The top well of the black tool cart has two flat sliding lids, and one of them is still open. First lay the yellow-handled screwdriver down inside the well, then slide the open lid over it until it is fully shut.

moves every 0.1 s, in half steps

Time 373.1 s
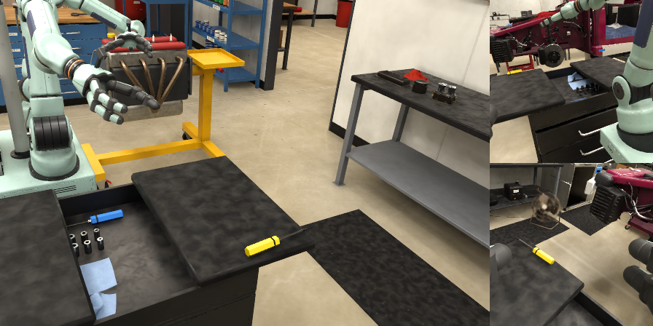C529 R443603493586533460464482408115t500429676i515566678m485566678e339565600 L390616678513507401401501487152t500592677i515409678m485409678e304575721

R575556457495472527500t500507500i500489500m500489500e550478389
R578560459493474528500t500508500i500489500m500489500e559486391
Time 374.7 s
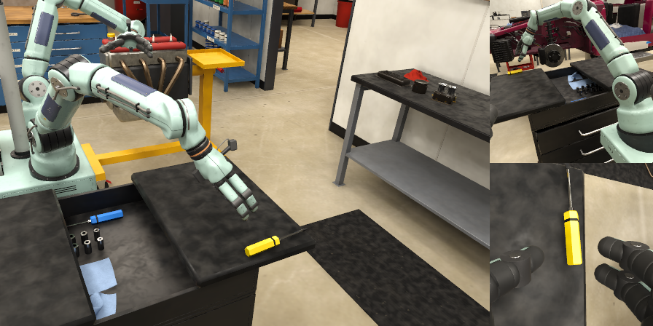C529 R511655473556583503545472415051t500462677i515536678m485536678e395594519 L391616678514507401401501486152t500592677i515409678m485409678e304575721

R555538491496488511500t500502500i500501500m500501500
R549534493496490509500i500501500m500501500
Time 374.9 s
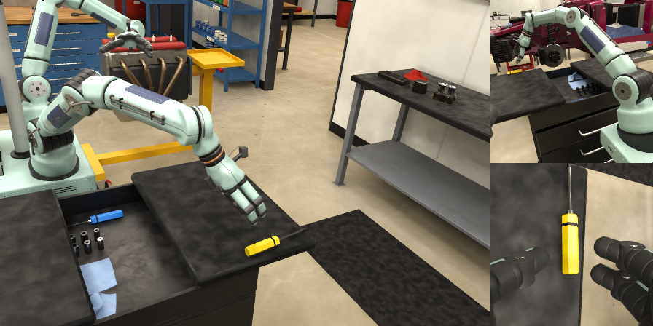C529 R517659472552585504550474417045t500466676i515533677m485533677e404602517 L390616678514507401401501486152t500592677i515409678m485409678e304575721

R544528494497492507500i500504501m500504501
R528518499497494505500
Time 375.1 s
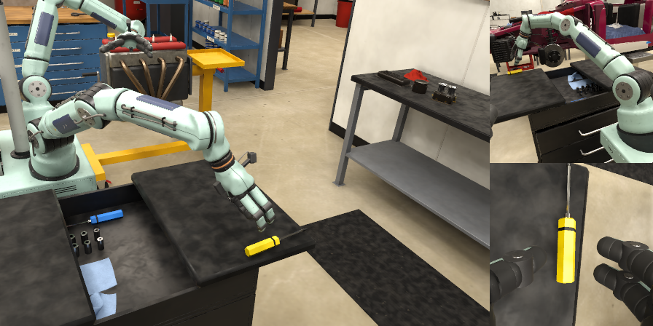C529 R521662472550587505553474419049t500464677i515535678m485535678e411611516 L391616678514507401401501486152t500592677i515409678m485409678e304575721

R512508500498498502500
hold
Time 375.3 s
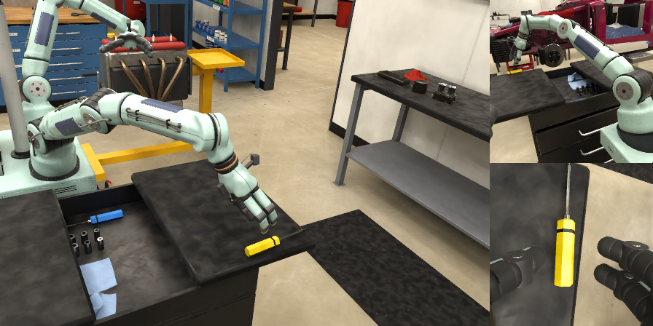C529 R522663472549587505553474419049t500463677i515535678m485535678e414614517 L391616678513507401401501487152t500592677i515409678m485409678e304575721

hold
R502504500t500501500
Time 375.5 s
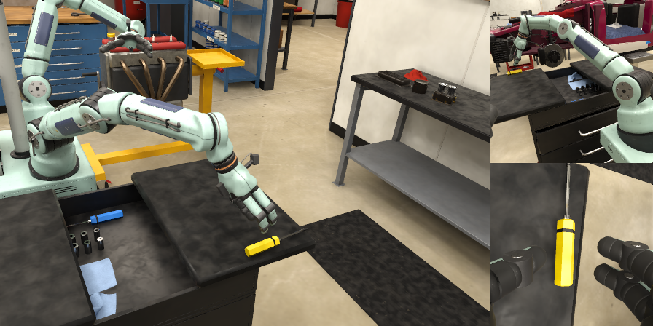C529 R522663471549587505553474419049t500463677i515535678m485535678e414614517 L390616678513507401401501487152t500592677i515409678m485409678e304575721

R512526500498500502500t500504500i500496500m500496500
R520548500495500507500t500508498i500494499m500494499
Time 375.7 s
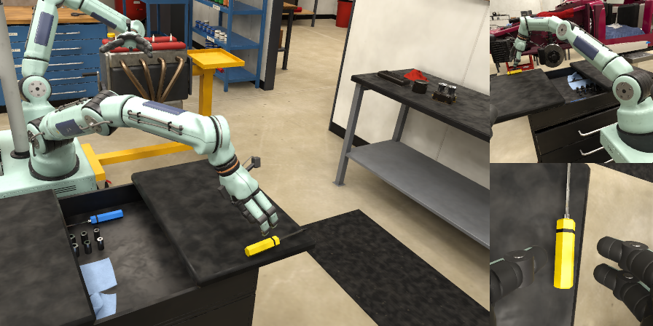C529 R523666472548588504554474420046t500466677i515534678m485534678e415616517 L390616678513507401401501487152t500592677i515409678m485409678e304575721

R524564499494500509500t500501500i500499500m500499500
R522566498495502507500t500503500i500498500m500498500
